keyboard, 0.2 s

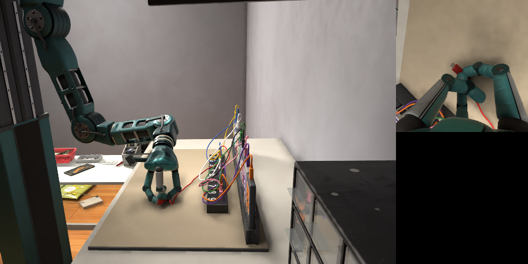R -114 419 759, -2 89 -45, 5 45 89, 13, tips 0 31 102, 9 5 137, 2 -1 124. Base. Camera 436, -1 27 96, 100 3 0

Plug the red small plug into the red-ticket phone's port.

> z2 thumb 0 -33 18 index 14 8 7 middle -14 9 8
